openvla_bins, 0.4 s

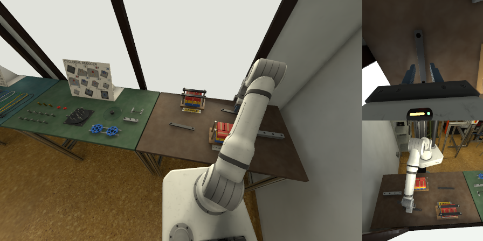R 424 -94 934, 0 61 79, -33 75 -58, 38. Base. Camera 742, 0 -61 -79

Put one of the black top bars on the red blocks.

128 128 129 128 128 128 88 128 128 128
